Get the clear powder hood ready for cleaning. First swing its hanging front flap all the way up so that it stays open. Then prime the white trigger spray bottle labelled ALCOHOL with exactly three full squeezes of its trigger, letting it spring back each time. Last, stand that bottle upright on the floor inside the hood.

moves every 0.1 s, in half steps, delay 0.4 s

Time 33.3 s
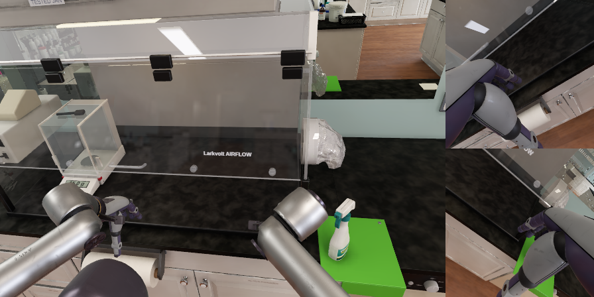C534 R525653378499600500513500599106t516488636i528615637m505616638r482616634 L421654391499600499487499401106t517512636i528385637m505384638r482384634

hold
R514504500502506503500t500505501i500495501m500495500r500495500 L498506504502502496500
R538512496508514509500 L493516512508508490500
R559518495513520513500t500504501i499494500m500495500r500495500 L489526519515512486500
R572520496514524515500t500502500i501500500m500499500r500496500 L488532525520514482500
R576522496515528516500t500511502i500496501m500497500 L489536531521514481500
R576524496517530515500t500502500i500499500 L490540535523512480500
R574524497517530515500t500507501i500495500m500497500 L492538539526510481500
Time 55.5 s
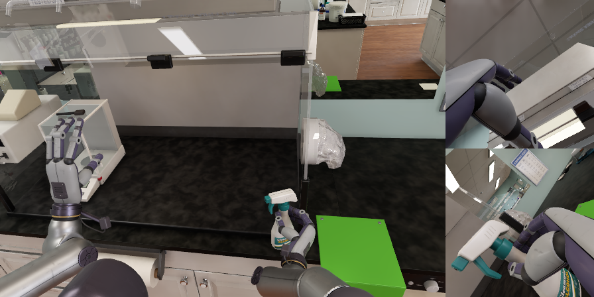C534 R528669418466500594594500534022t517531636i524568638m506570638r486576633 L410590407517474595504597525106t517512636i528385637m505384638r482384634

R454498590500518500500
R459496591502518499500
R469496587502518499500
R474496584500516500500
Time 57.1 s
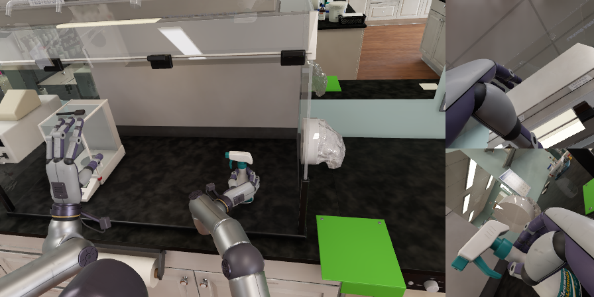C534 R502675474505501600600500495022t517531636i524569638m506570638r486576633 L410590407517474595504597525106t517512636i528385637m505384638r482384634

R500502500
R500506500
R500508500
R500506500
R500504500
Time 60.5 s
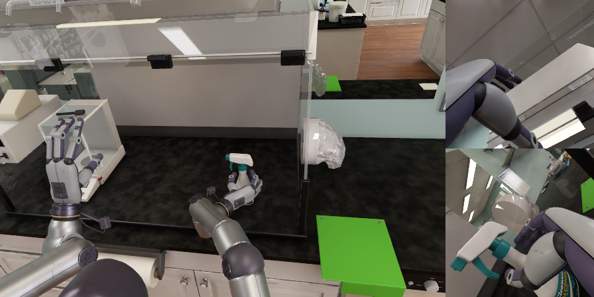C534 R502677470505500600600500495048t516519636i525583638m506584638r485584634 L410590407517474595504597526106t517512636i528385637m506384638r482384634

R484474403
R481470402
R481468409
R483468420
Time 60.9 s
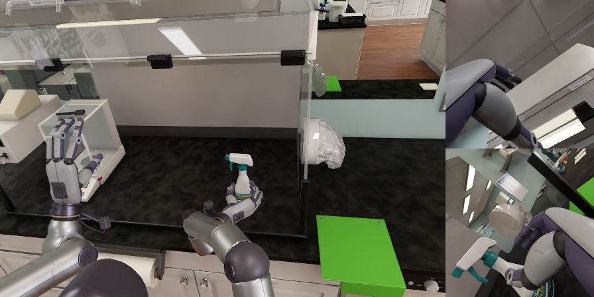C534 R500675451505500600600500495048t516519636i525583638m505584638r485584634 L410590408517474595504597526106t517512636i528385637m505384638r482384634

R485472433
R488478446
R491484461
hold
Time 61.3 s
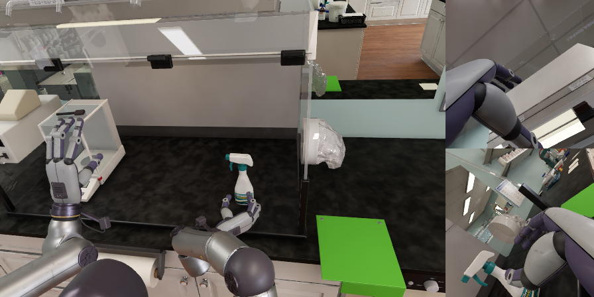C534 R496669431505501600600500495048t516519636i525583638m506584638r485584634 L410590407517474595504597526106t517512636i528385637m506384638r482384634

R499498498
R500500500
hold
hold
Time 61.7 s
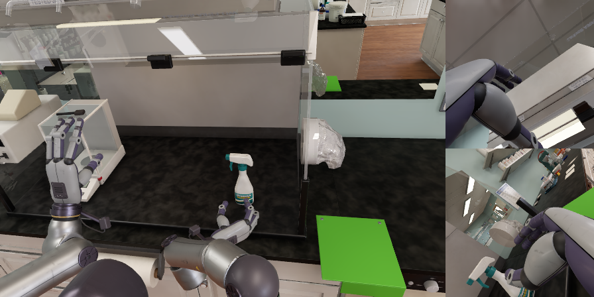C534 R495665422505501600600500495048t516519636i525583638m505584638r485584634 L410590407517474595504597526106t517512636i528385637m505384638r482384634

hold
hold
hold
hold
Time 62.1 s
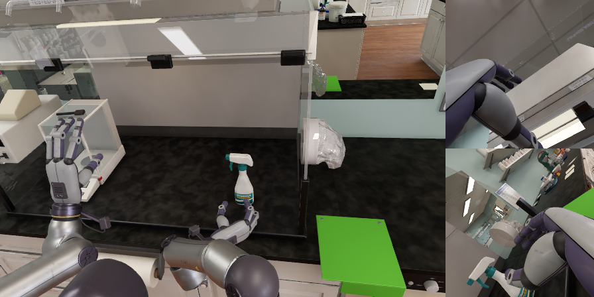C534 R495665422505501600600500495048t516519636i525583638m505584638r485584634 L410590407517474595504597526106t517512636i528385637m505384638r482384634

hold
hold
hold
hold
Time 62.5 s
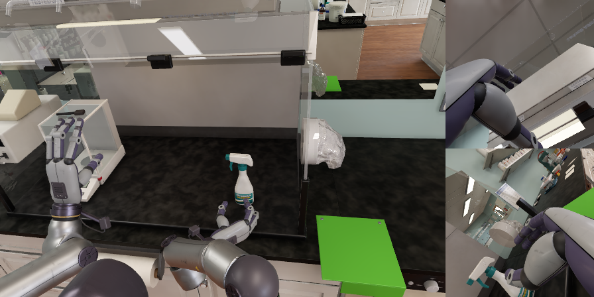C534 R495665422505501600600500495048t516519636i525583638m505584638r485584634 L410590407517474595504597526106t517512636i528385637m505384638r482384634

done
